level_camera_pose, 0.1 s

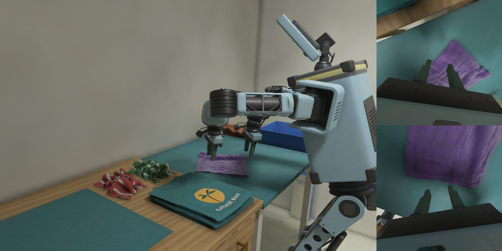R 318 478 1420, -6 98 19, -30 -20 93, 43. L 119 477 1346, -7 98 17, -32 -18 93, 40. Base. Camera 1381, 0 24 97, 100 -2 0
R580620605494598519470480593043 L530619586493598517468482593040 B500500500

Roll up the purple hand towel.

R577622599497598519484481597043 L526621589496598517482482597043
